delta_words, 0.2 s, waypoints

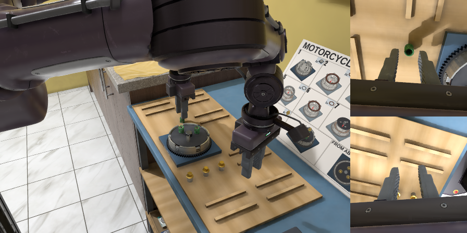R 153 459 481, 0 100 0, -72 0 -69, 29. L 3 529 828, 0 100 0, 40 0 -92, 30. Base. Camera 580, -2 55 83, 100 4 0

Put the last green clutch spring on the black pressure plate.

R right 0 L right 2 down 10 near 1 tipaway 0 B500500500
